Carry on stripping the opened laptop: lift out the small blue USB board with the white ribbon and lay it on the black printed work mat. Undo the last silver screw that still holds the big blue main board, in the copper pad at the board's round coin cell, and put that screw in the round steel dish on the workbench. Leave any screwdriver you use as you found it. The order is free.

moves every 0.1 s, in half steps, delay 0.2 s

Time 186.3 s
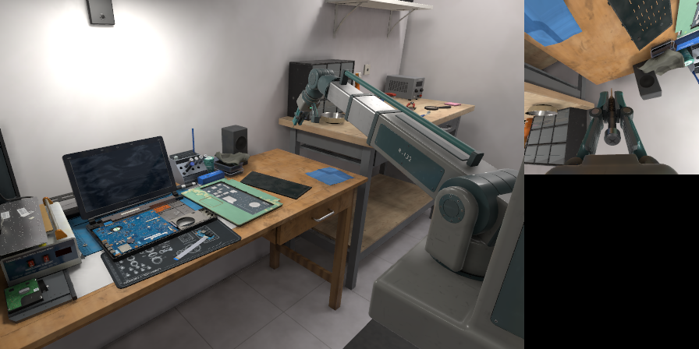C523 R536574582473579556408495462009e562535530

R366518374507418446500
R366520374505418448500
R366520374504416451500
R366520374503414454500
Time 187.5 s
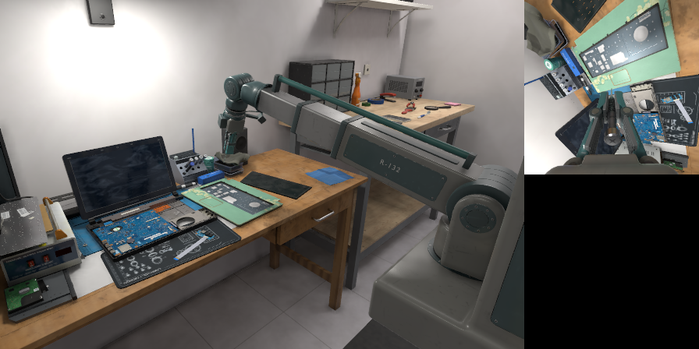C523 R472584520481594528539534414009e504536489

R359540388484414465500
R358544391482416464500
R359546392479416468500
R357548393475414469500
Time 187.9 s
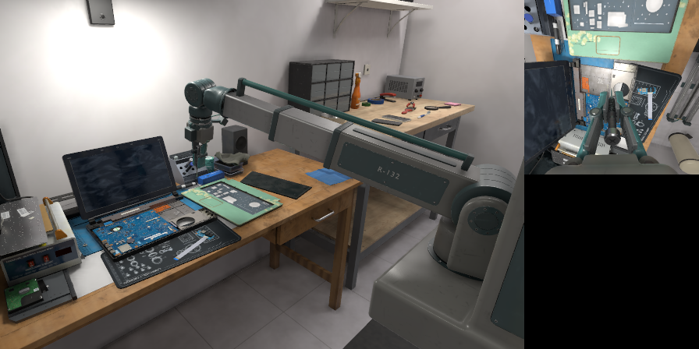C523 R450589501490598515580517443009e480538480

R357548395472414472500
R357546393469416476500
R359546392466416479500
R360546396463418482500
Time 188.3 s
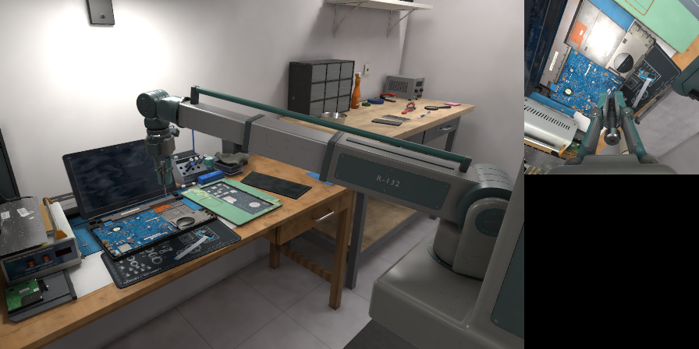C523 R427597483504600500599496486009e451543473

R365550398463420487500
R375552407464428491500
R386556414465436494500
R406556430469448497500
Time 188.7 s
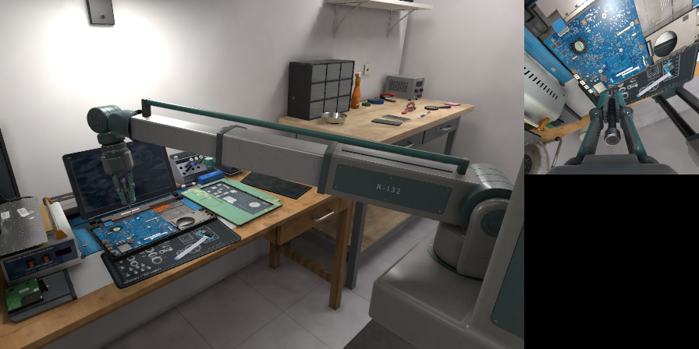C523 R404605466518597486594488533009e421550467

R423554442474458500500
R447542459481470501500
R465530471488480503500
hold
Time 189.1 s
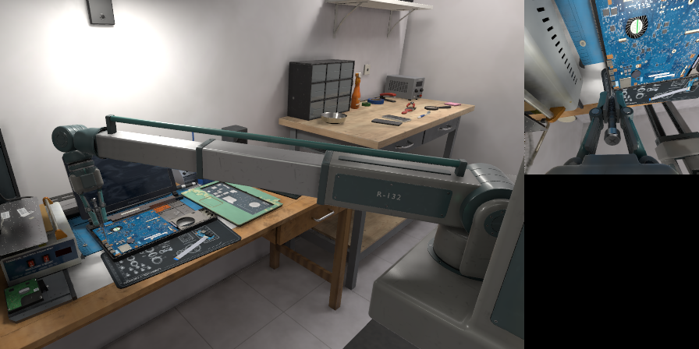C523 R389614454526594476579494561009e400560461

R491508495
hold
hold
hold
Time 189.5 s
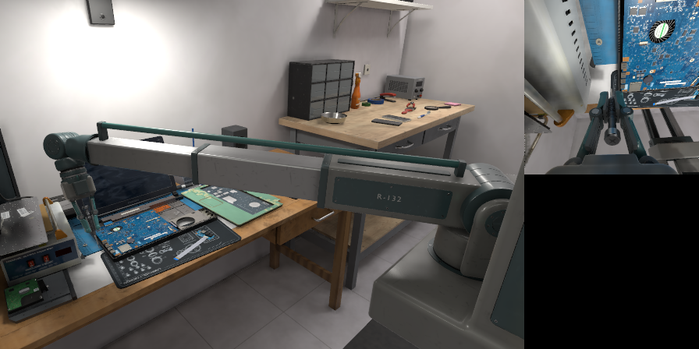C523 R386617452526593474575497566009e395564459

R500504500
R500508500498500501500
R499518498498498501500
R499526498
R499532496499498503500
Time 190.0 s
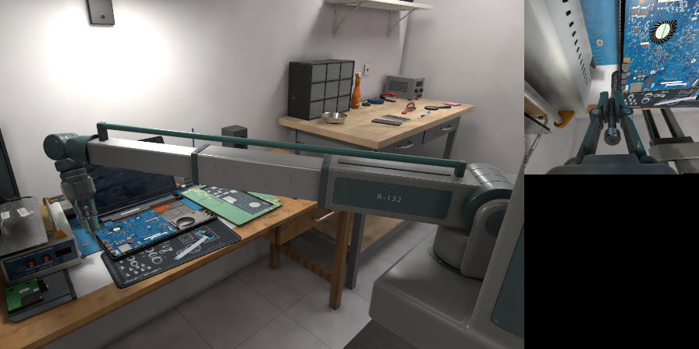C523 R386617451526593474575497566009e395565459

R499534496497498503500
R499530496
R499526498
hold
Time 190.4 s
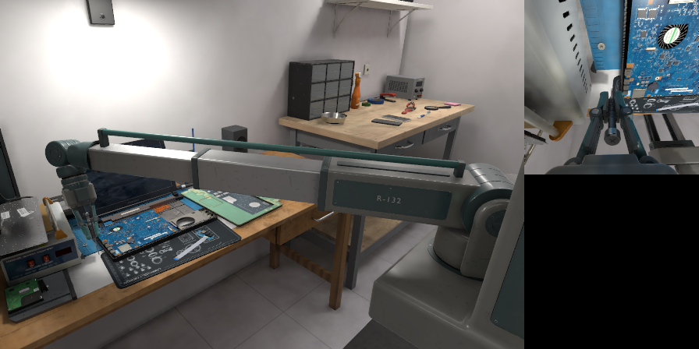C523 R385622451525593473574499567009e395569459

R500510500
hold
hold
hold
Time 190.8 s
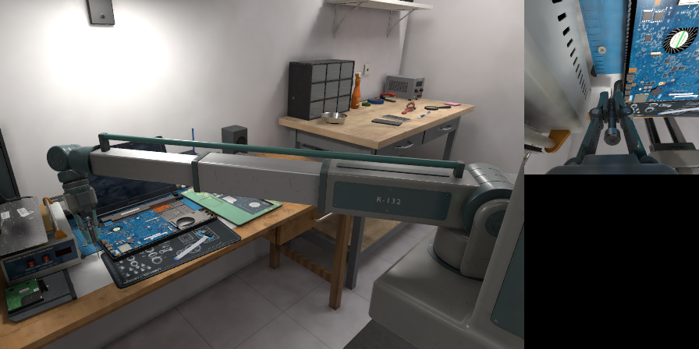C523 R385625451525593472574500567009e395572459

hold
R500500500500500500508
hold
R500500500501500502500
R499500503
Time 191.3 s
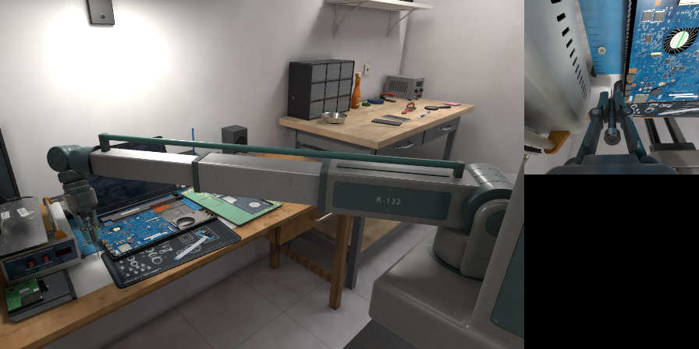C523 R385625451525593472574500567010e395572459

R497502503503500503500
R496504506506500504500
R494504507507500506500
R494506507507500508500
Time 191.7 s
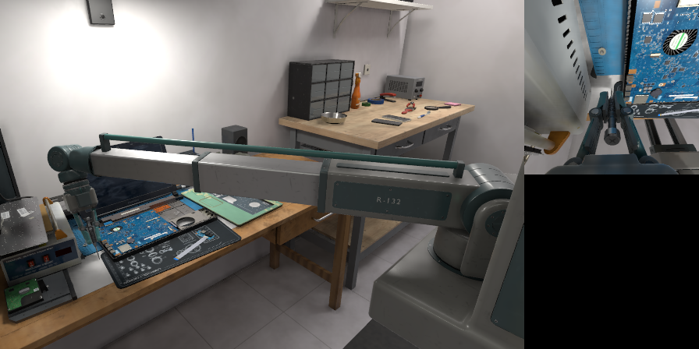C523 R385625451524593473574500567010e395572459

R492508507507500508500
R494508507510500509500
R492510507510500509500
R494510507510500509500
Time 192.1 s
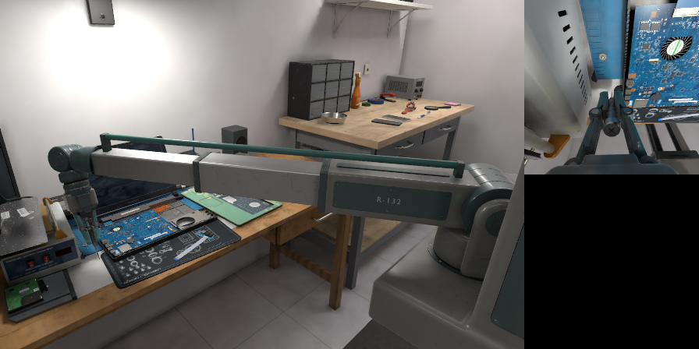C523 R384626452520595477574500567010e396572459

R492512507510500509500
R494512507510500509500
R494510507509500507500
R497506503
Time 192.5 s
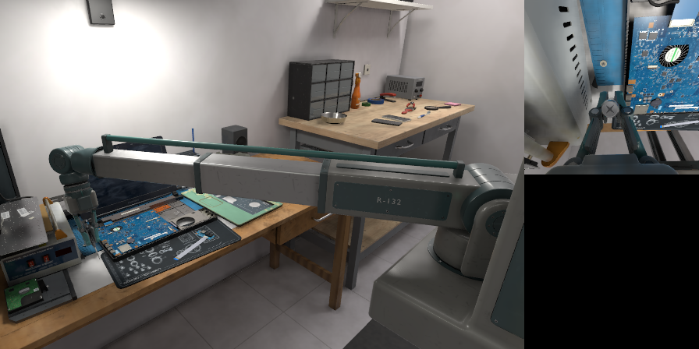C523 R383628453516597482574500567010e398572457

hold
hold
R499504503503500503500
R499506503506500504500
R497510503507500508500
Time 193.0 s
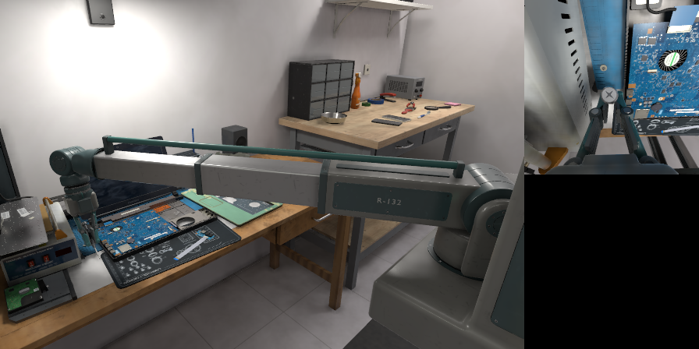C523 R382629454513598485574500567010e399573456

R497512503510500509500
R495514504510500509500
R495514504510500509500
R497514503510500509500
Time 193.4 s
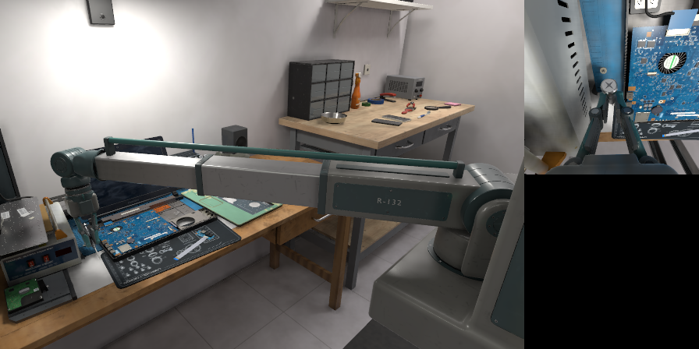C523 R382630455510599488574500567010e400573455

R497516503510500509500
R499516503510500509500
R499514503509500507500
R498510501503500501500
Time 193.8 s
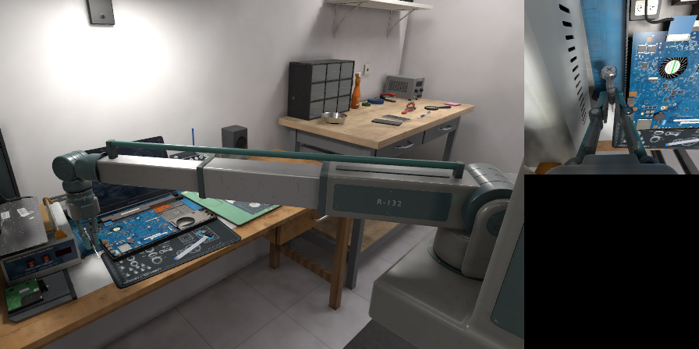C523 R381632455505600494574500567010e402575452

R498508501493500494500
R499508503487500490500
R499506503484500487500
R499502503
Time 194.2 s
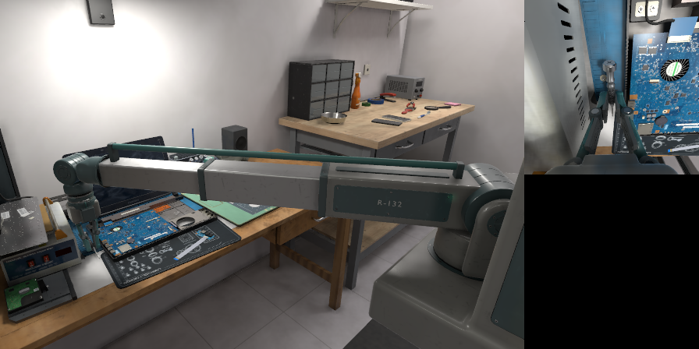C523 R381634455504600496574500567010e403576451

hold
hold
hold
R500500500493500494500
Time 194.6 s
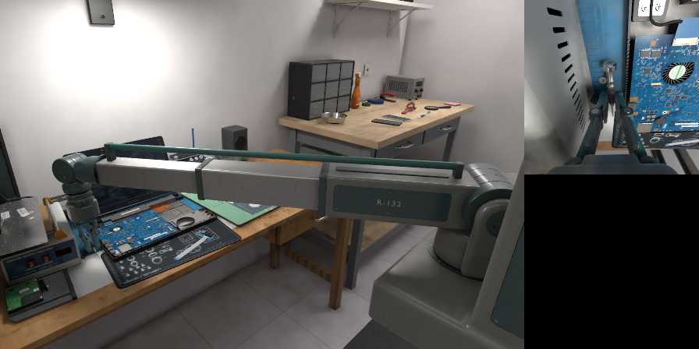C523 R381634456510599489574500567010e400577455

R498500501489500489500
R498500501489500489500
R498502501493500494500
hold
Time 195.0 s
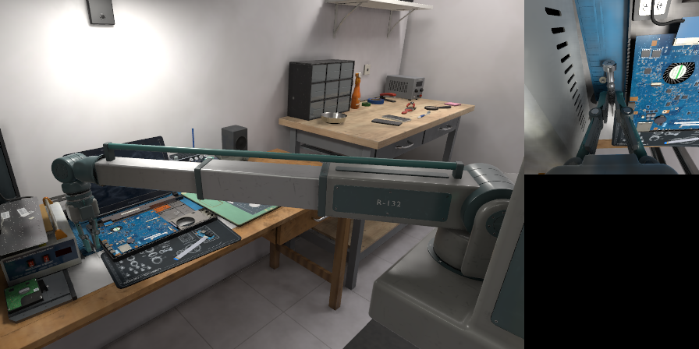C523 R381634456512598487574500567010e398577456

hold
R500502500500500500510
R500502500500500500505
hold
hold
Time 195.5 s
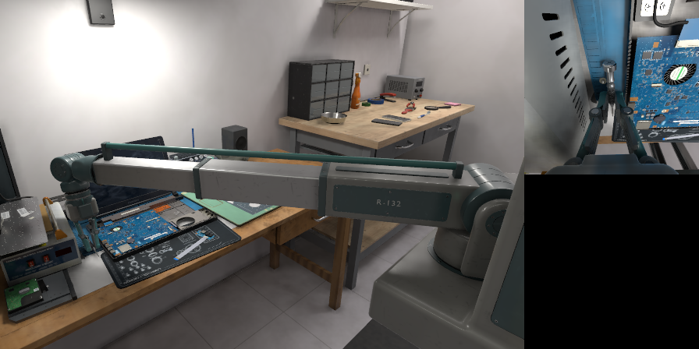C523 R381634456515598484574500567010e396578458

hold
hold
hold
hold
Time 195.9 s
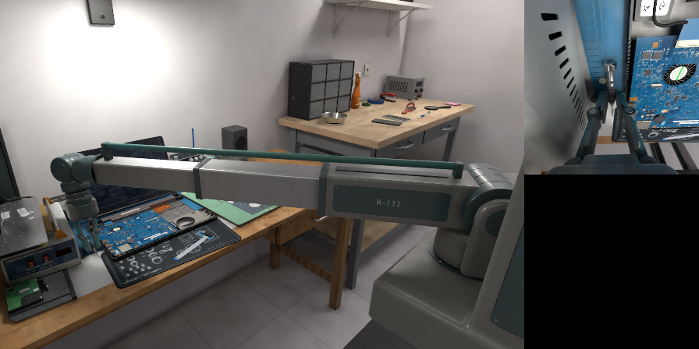C523 R381634456515598484574500567015e397578458

hold
R500498500
R500496500
R500492500
R500486500
R502474499503500501500
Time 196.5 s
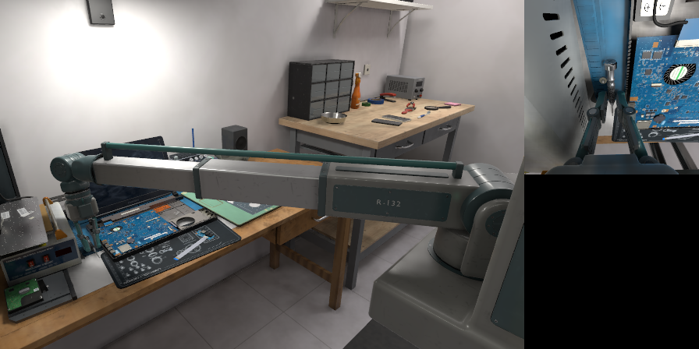C523 R381634456515598484574500567015e397578458

R504460500507500506500
R512440497513502512500
R522424496519504520500
R538412492525508531500
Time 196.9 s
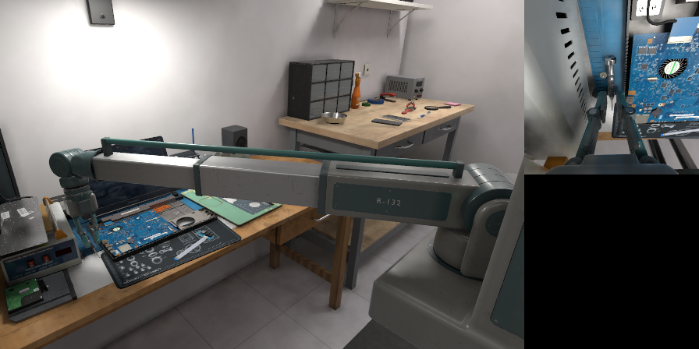C523 R381630456513598486574500567015e397574457

R554410489529510540500
R574410486527514552500
R588416484523516558500
R593424485517518560500
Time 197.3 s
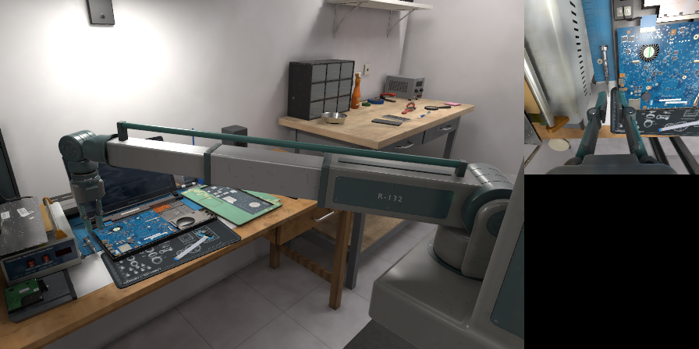C523 R387616455495600499577504564015e411562450

R587436487513516555500
R569452490511512543500
R548466492507508529500
R526482496505504517500
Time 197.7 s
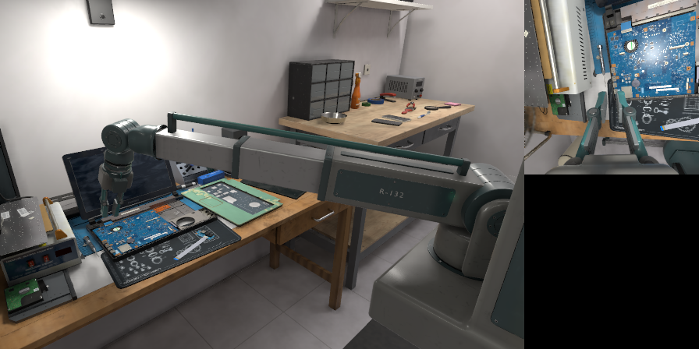C523 R402604452464593510578523558015e443554441

R510492498501502508500
hold
R500500500
hold
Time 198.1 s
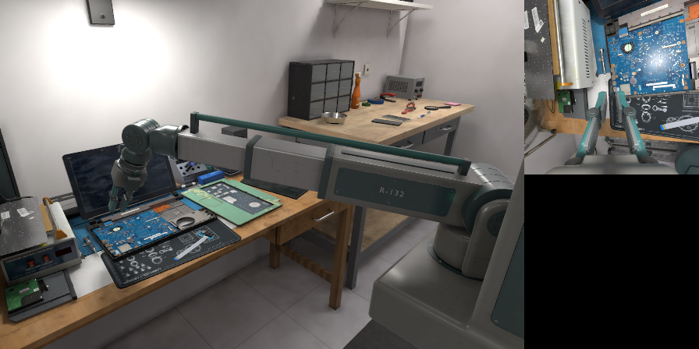C523 R406600452455588514577530557015e456553438

hold
R500500500500500500540
R500500500500500500540
R500500500500500500540
R500500500500500500540
R500500500500500500540
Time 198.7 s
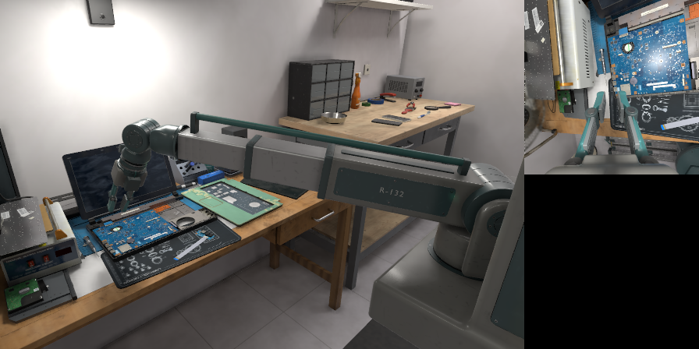C523 R406600452455588513577530557025e456553438

R500500500500500500536
hold
hold
hold
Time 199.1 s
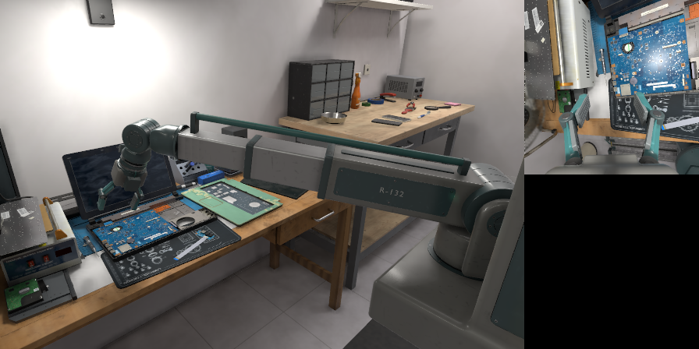C523 R406600452455588513577530557078e456553438

hold
hold
hold
hold
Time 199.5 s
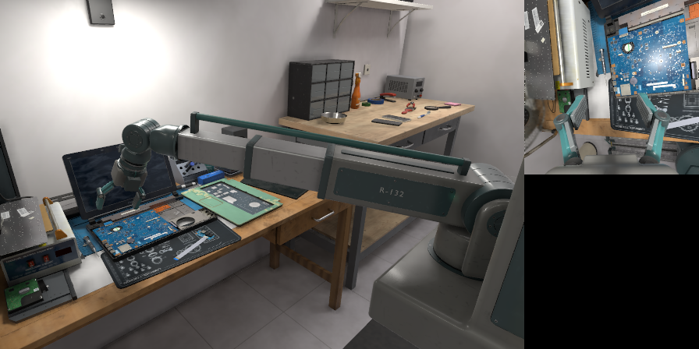C523 R406600452455588513577530557080e456553438

hold
hold
hold
hold
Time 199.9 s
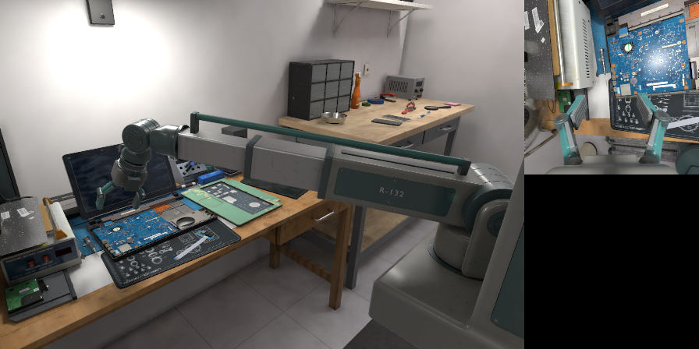C523 R406600452455588513577530557080e456553438

done
